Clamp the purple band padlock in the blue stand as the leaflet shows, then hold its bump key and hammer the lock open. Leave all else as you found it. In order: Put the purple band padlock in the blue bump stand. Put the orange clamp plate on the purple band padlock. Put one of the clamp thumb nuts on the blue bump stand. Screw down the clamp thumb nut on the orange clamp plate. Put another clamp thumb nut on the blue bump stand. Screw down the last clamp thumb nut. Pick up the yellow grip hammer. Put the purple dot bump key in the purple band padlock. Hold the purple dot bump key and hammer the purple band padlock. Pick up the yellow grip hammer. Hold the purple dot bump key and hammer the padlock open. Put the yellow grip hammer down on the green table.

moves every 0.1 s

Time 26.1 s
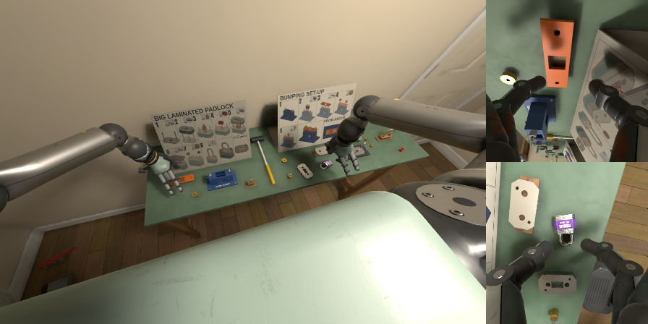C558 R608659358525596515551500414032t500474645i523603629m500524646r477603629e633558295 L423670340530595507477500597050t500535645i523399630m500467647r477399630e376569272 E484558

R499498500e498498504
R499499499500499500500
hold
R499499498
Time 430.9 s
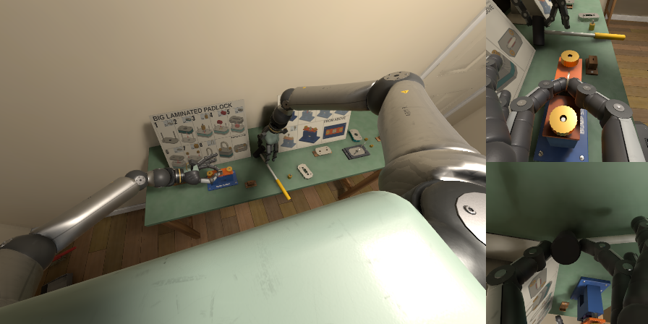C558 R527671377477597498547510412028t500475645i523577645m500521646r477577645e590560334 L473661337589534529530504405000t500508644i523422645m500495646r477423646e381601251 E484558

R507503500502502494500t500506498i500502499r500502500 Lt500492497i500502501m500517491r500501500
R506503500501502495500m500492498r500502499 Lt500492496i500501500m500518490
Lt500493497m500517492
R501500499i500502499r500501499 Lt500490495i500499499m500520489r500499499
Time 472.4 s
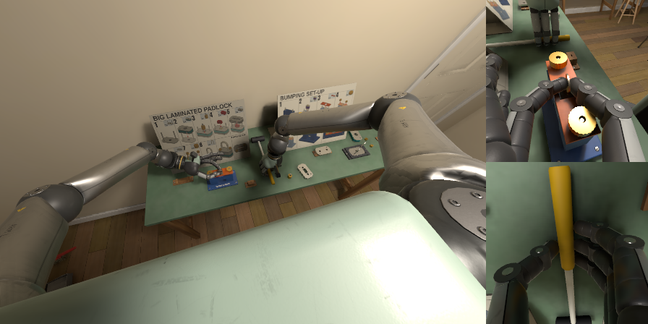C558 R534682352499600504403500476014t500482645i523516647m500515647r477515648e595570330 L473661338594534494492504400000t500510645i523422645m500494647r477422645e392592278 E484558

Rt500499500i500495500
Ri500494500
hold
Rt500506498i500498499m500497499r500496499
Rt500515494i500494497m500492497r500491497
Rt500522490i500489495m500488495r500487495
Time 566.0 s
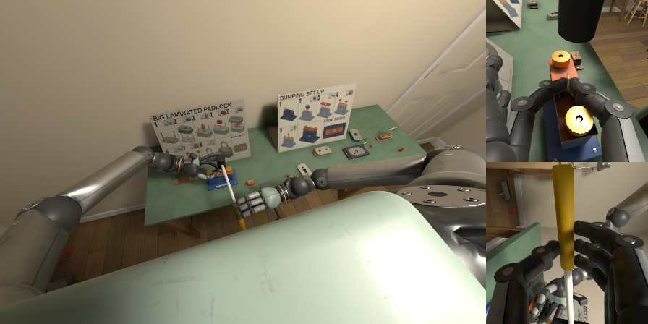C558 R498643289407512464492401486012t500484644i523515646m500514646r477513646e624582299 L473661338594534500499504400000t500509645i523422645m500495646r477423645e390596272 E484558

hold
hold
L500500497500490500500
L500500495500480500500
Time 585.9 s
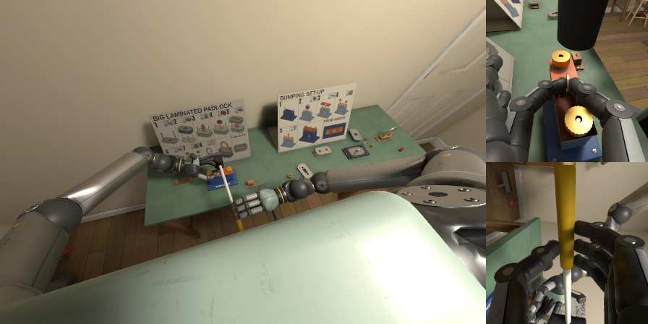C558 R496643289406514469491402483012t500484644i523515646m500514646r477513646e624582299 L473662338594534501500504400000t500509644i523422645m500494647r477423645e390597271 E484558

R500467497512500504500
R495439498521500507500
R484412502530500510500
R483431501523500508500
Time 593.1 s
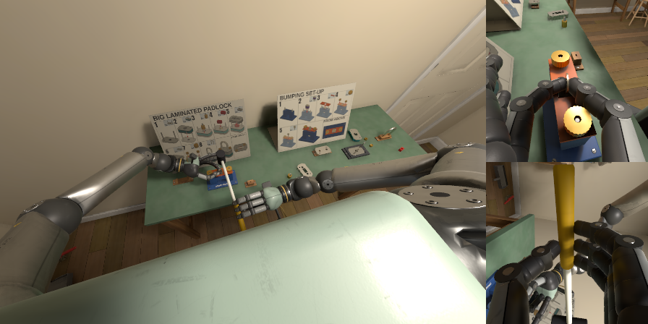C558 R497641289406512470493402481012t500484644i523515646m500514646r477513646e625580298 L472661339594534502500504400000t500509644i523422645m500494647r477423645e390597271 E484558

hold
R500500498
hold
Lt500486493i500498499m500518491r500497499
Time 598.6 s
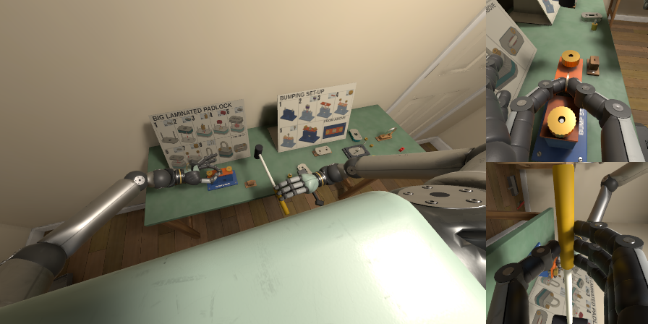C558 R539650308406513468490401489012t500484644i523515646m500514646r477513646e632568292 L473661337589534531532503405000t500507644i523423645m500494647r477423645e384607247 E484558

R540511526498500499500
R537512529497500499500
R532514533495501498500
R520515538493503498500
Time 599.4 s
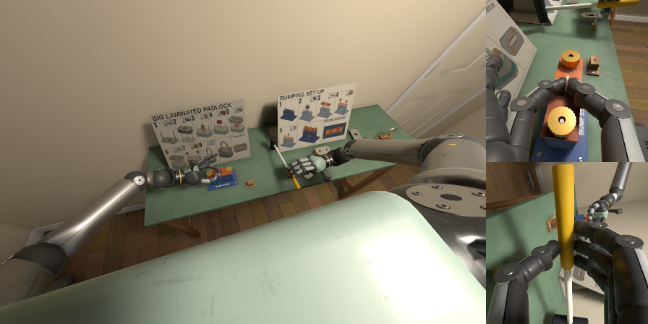C558 R557665337407524472475403503012t500484644i523515646m500514646r477513646e622577303 L473661337589534531532503405000t500507644i523423645m500494647r477423645e384607247 E484558

R493517501508499483500e502484506
R493513496511498482500e507479501 Lt500480489m500533478
R493510495512499482500 Le499498502
R493509495512499482500
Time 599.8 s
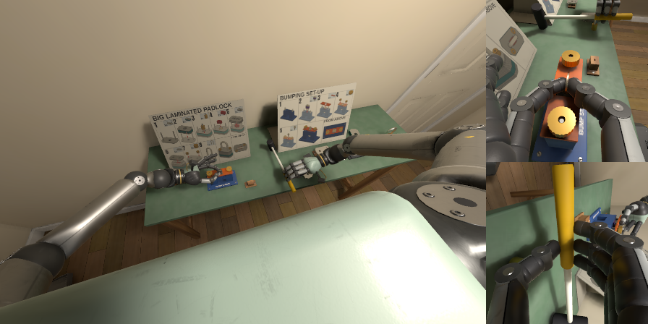C558 R554672336417551476450414488012t500484644i523515646m500514646r477513646e625570303 L473661337589534531532503405000t500507644i523423645m500494647r477423645e384606247 E484558

R492508496512499482500
R491507497511499482500
R491506497510500481500
R491506496509501481500
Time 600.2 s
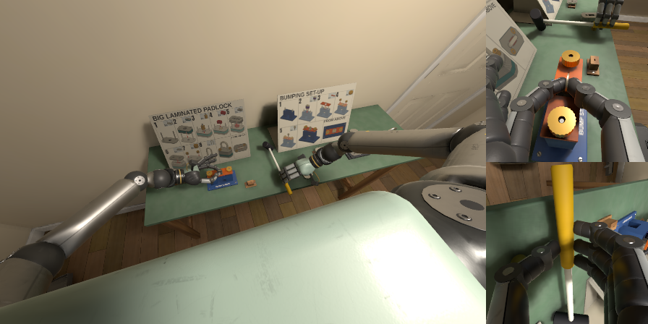C558 R551676335435575485429434476012t500484644i523514646m500514646r477514647e628565301 L473661337589534531532503405000t500507644i523423645m500494647r477423645e383606248 E484558

R492505496509501481500r500490495
R491504497508501480500
R491503497506501480500
R491502497506501480500
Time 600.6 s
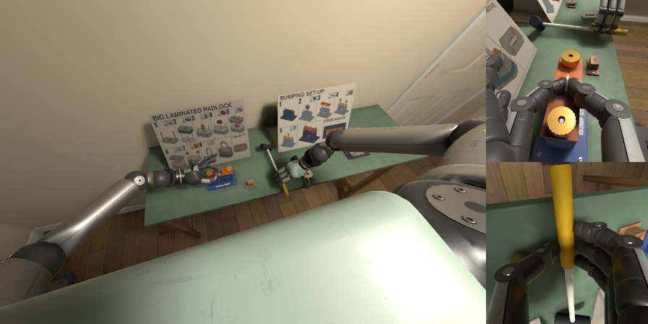C558 R548679335460591494413460472012t500484644i523514646m500514646r477514646e626565304 L473661337589534531532503405000t500507644i523423645m500494647r477423645e384606248 E484558

R492503496505501481500
R492502497505501481500e477505526
R493501497504501482500
R494500498503501484500
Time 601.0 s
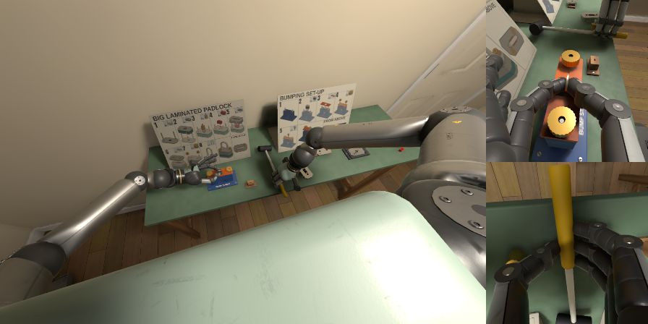C558 R546680334486599501405486471012t500484644i523514646m500514646r477514646e618567313 L473662337589534531532503405000t500507644i523423645m500494647r477423645e384606248 E484558

R495501498502500486500
R495500498502500488500
R496500498502501490500
R497500498501501492500
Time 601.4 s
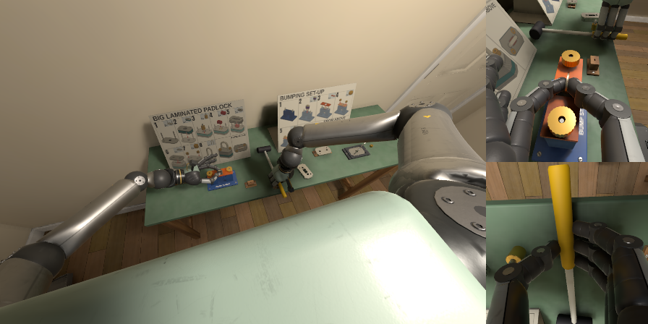C558 R545681334502600503404503472012t500484644i523514646m500514646r477514646e608570322 L473662337589534531532503405000t500507644i523423645m500494647r477423645e384606247 E484558

R498500498501500494500
R499499498501500496500
hold
hold
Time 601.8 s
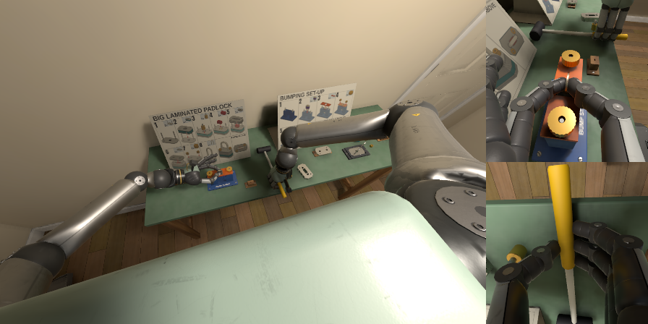C558 R544681334507600504404508472012t500484644i523514646m500514646r477514646e603572324 L473662337589534531532503405000t500507644i523423645m500494647r477423645e384606247 E484558

R500499499499500500500
hold
R499500498501501500500
R500501498502502498500
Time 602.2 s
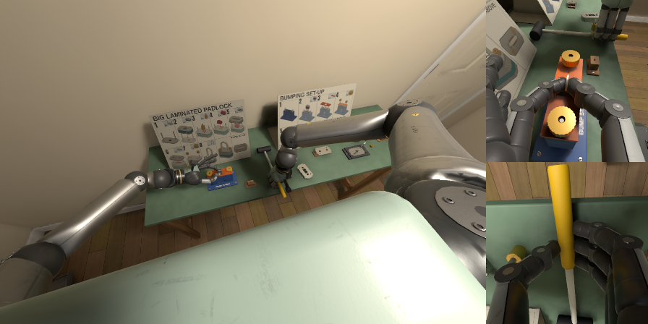C558 R544681334508600504404508473012t500484644i523514646m500514646r477514646e603572324 L473662337589534531532503405000t500507644i523423645m500494647r477423645e384606247 E484558

R500501498502502497500
R499501498502502497500
R500501497502503497500
R500501498502503497500
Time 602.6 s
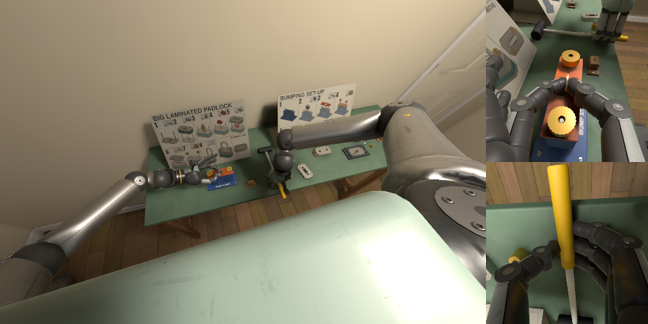C558 R545682333512599506404514477012t500484644i523514646m500514646r477514646e600573326 L473662337589534531532503405000t500507644i523423645m500494647r477423645e384606247 E484558

R500500499
hold
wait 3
R500499498
hold
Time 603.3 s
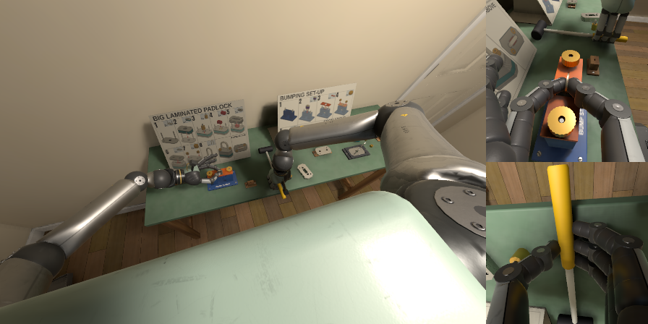C558 R545682333513599507404515477012t500484644i523514646m500514646r477514646e599574326 L473662337589534531532503405000t500507644i523423645m500494647r477423645e384606247 E484558

Ri500490496r500488496
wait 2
Rt500511496i500495498m500494498r500494498
Rt500501500i500499500m500499500r500500499
Rt500499500i500501500m500501500r500501500
hold
Rt500499500i500501500m500501500r500501500
Lm500533477
Rt500495500i500505500m500505500r500505500
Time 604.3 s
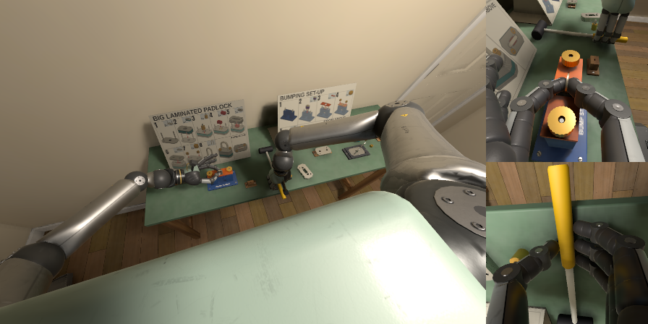C558 R545682333513599507404515477016t500482645i523516646m500516647r477517647e599574326 L473662337589534531532503405000t500507644i523423645m500494647r477423645e384606247 E484558

Rt500490499i500509500m500508500r500508500
Rt500488500i500512501m500511500r500511500
Rt500490500i500510501m500510500r500510500
Ri500508500m500507500
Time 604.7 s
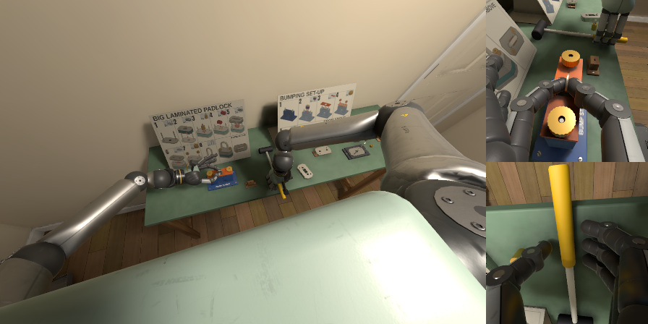C558 R545682333513599507404515477037t500472645i523525646m500526647r477527647e599574326 L473662337589534531532503405000t500507644i523423645m500494647r477423645e384606247 E484558

Rt500496500i500507500
Ri500507501
Ri500506501
Rm500502500
Ri500506501m500501500
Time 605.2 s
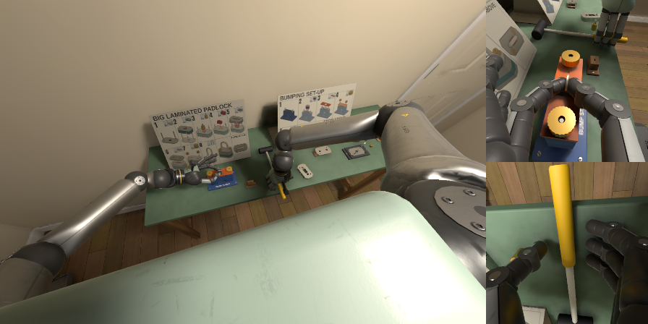C558 R545682333513599507404515477044t500468645i523530646m500530647r477530647e599573326 L473662337589534531532503405000t500507644i523423645m500494647r477423645e384606248 E484558

R499496498
R499489498
R499482502i500500501
R498478508i500497500e498485506
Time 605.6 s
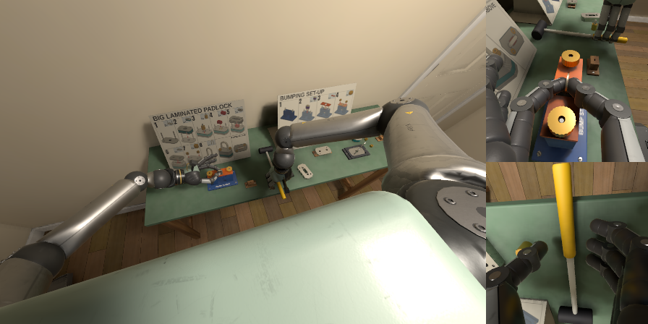C558 R544676334513599507404514477044t500468645i523534647m500530647r477530647e600572327 L473662337589534531532503405000t500507644i523423645m500494647r477423645e384606248 E484558

R496474515501502500500e493475511
R493469521500506500500i500497499e490467514
R492474525500515501500e490474511
R491487526501525503500
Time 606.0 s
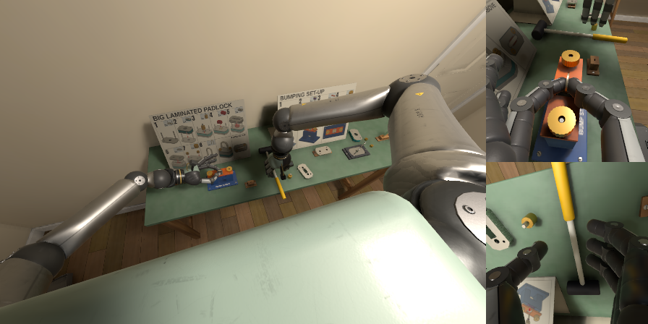C558 R542666344513599506401513493044t500468645i523531646m500530647r477530647e597560331 L473662337589534531532503405000t500507644i523423645m500494647r477423645e384606247 E484558

R491497526501531504500
R491499526501533504500
R491500525502533504500
R490500525502533504500
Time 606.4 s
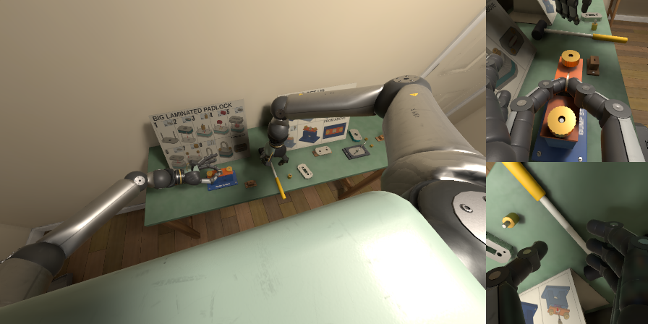C558 R538666355509600502409507542044t500468645i523531646m500530647r477530647e594561332 L473662337589534531532503405000t500507644i523423645m500494647r477423645e384606247 E484558

R490500525502533504500
R490500526502534504500e488503505
R491499525501533504500
R491499524502531504500
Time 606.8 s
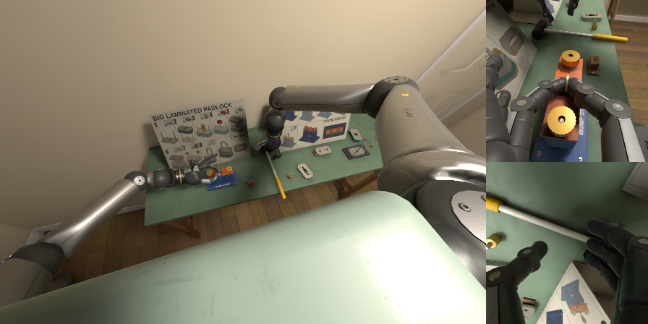C558 R533666367504600501441501580044t500468645i523531646m500530647r477530647e590563334 L473661337589534531532503405000t500507644i523423645m500494647r477423645e384606247 E484558

R492500522502529503500
R493500520501526503500 Lt500481490m500534476
R493504519501520503500
R494511520501513502500
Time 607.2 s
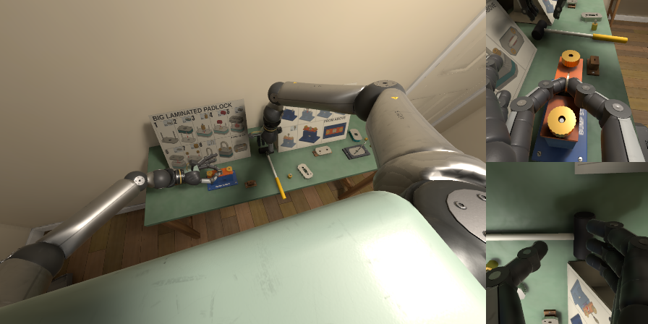C558 R530668376500600502472498596044t500468645i523531646m500530647r477530647e585566335 L473661337588534531532503405000t500507644i523423645m500495647r477423645e384606247 E484558

R495514519501507501500
R496513515
R498508509
hold
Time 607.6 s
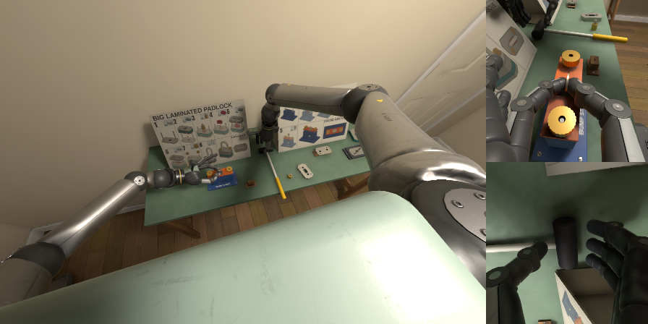C558 R529673382500600502476498597044t500468645i523531646m500530647r477530647e579569336 L473661337589534531532503405000t500508644i523423645m500495647r477423645e384606247 E484558

hold
R500499498
hold
R500502498
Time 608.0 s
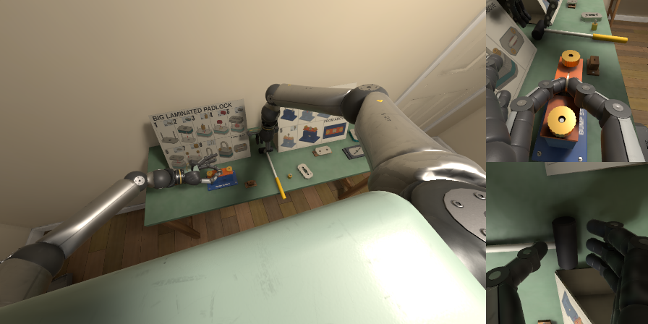C558 R529673382499600502476497597044t500468645i523531646m500530647r477530647e579569336 L473661337589534531532503405000t500508644i523423645m500495647r477423645e384606247 E484558

R501508498
R501512498
R501514498
R501513498
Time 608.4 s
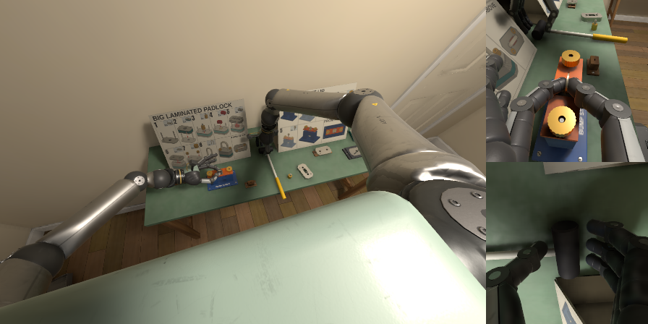C558 R529679382499600502476498597044t500468645i523531646m500530647r477530647e578572335 L473661337589534531532503405000t500508644i523423645m500495647r477423645e384606247 E484558

R501511498e492503501
R501506498e493501502
R500501499
hold
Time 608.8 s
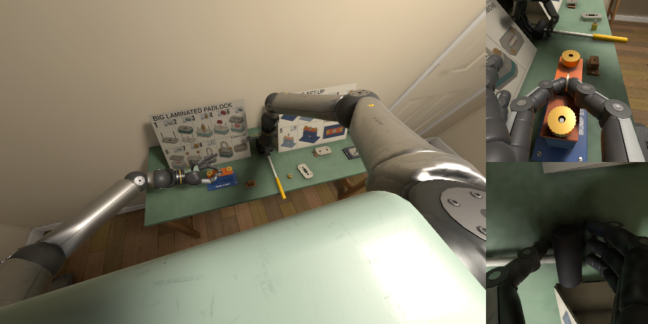C558 R529681382499600502476498597044t500468645i523531646m500530647r477530647e577573335 L473661337589534531532503405000t500508644i523423645m500495647r477423645e384606247 E484558

hold
R500499499t500502500i500499500m500498500r500498500
Rt500505500i500495500m500495500r500495500
Rr500495500
Rt500505500i500496500m500495500r500495500
Rt500505500i500496500m500495500r500495500
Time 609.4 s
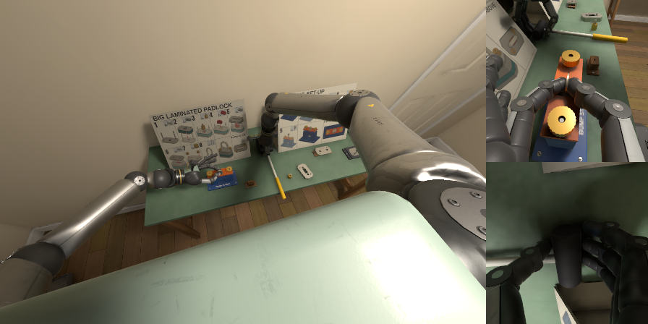C558 R529681382499600502476497597035t500472645i523526646m500525647r477525647e577573335 L473661337589534531532503405000t500508644i523423645m500495647r477423645e384606247 E484558

Rt500505500i500496500m500495500r500495500
Rt500505500i500496500m500495500r500495500
Rt500500501i500496500m500499500r500499500
Rt500499500i500496500
Rt500505499i500499500m500497499r500497499
Rt500515495i500495499m500492498r500492498
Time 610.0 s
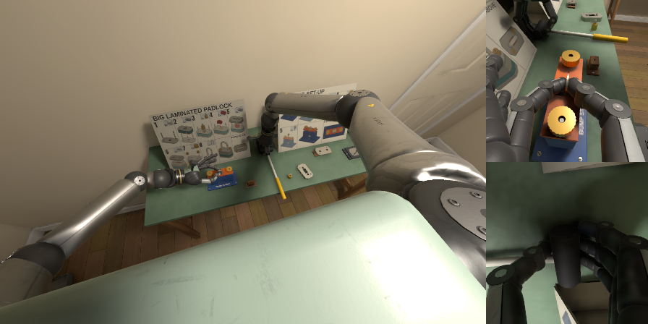C558 R529681382499600502476497597029t500475645i523522647m500522647r477522647e577573335 L473661337589534531532503405000t500508644i523423645m500495647r477423645e384606247 E484558

Rt500523491i500491497m500488496r500488496
Rt500524490i500489496m500487496r500487496
Ri500488496m500486496r500487496
hold
Rm500487496r500487496
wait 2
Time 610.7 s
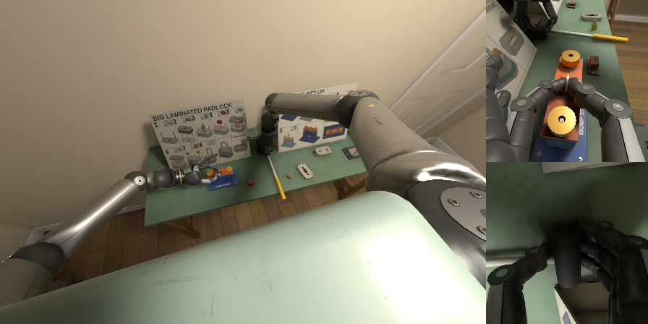C558 R529682382499600503476497597026t500477645i523521646m500521646r477521646e577573335 L473661337589534531532503405000t500508644i523423645m500495647r477423645e384606247 E484558

R500492498
R500486498
R500482499
R500480499
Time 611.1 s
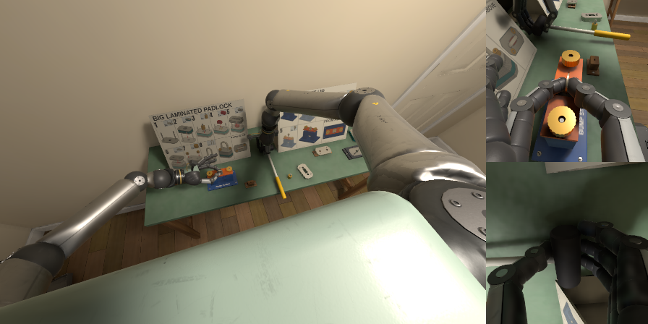C558 R529677382499600503476497597026t500477645i523521646m500521646r477521646e579571335 L473661337589534531532503405000t500508644i523423645m500495647r477423645e384606247 E484558

R500482499
R500485499
R500491499
hold
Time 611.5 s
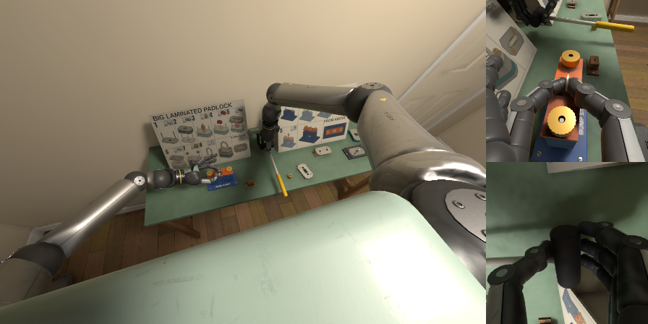C558 R529671382499600503476497597026t500477645i523521646m500521646r477521646e580568336 L473661337589534531532503405000t500508644i523423645m500495647r477423645e384606247 E484558

hold
R499491489
R498483478
R497476468
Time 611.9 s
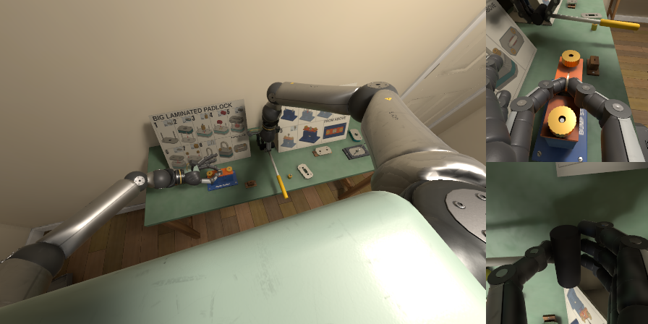C558 R529668378499600503476497597026t500477645i523521646m500521646r477521646e584567335 L473661336589534531532503405000t500508644i523423645m500495647r477423645e384606247 E484558

R496471461499500500500
R494465456499501504500e525488492
R492464455498501510500e535487486
R489470466496502521500e544494477
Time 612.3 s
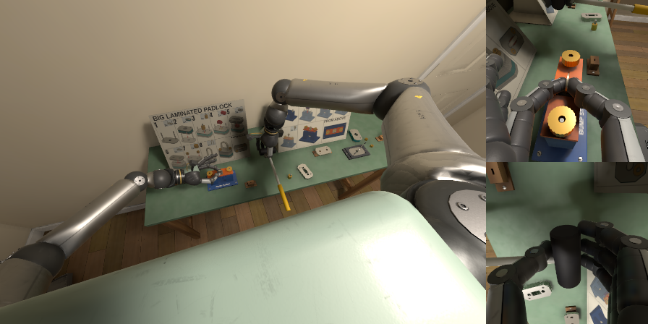C558 R526654360492600503477496597026t500477645i523521646m500521646r477521646e597562330 L473662337589534531532503405000t500508644i523423645m500495647r477423645e384606247 E484558

R487480481495504529500e549503468
R487483488495505534500e549506462
R486484490496505535500e543506461
R485484490496504535500e534507464
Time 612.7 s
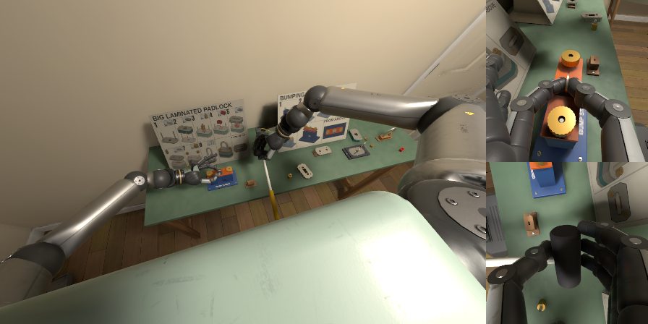C558 R519647353448585499486493599026t500477645i523521646m500521646r477521646e617563315 L473661337588534531532503405000t500508644i523423645m500495647r477423645e383606247 E484558

R485485490496504535500e526506469
R485485491497505535500
R485486491497505535500
R485486490496505536500
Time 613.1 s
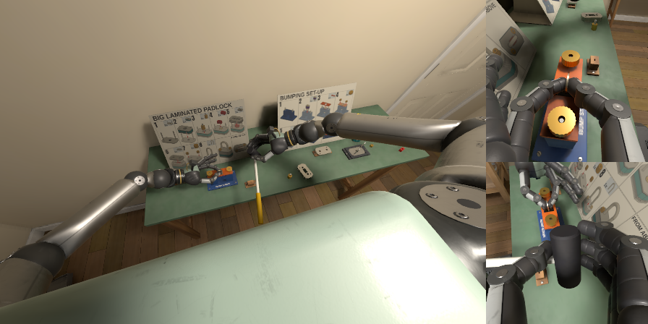C558 R511640349413549499496494600026t500477645i523521646m500521646r477521646e626567304 L473661337589534531532503405000t500508644i523423645m500495647r477423645e384606248 E484558

R483487490497505535500
R473491487498504530500
R462496485498503524500
R455500486498502514500
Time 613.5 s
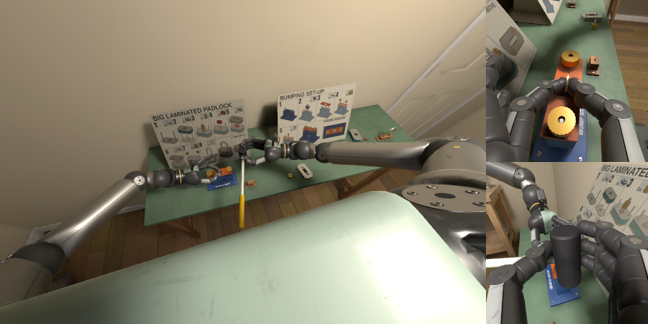C558 R499635344400507503503498600026t500477645i523521646m500521646r477521647e621581302 L473661337588535531532503405000t500508644i523423645m500495647r477423645e383606248 E484558

R455504488499501505500
R460504489e477520512
R466504490e479516511
R475502493e484512507
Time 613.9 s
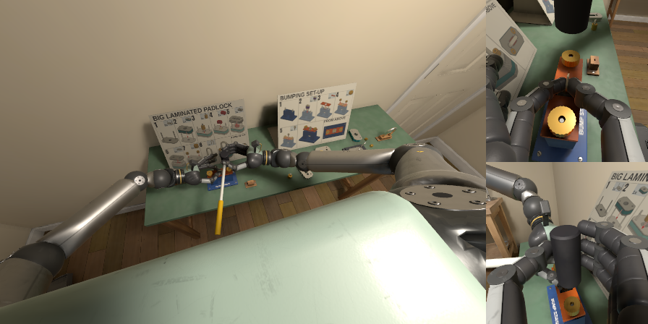C558 R482637340400503504504499600026t500477645i523521646m500521646r477521647e612590306 L473661337589534531532503405000t500508644i523423645m500495647r477423645e384606248 E484558

R482502494e488509505
R491501497
R497499498
Lm500535475
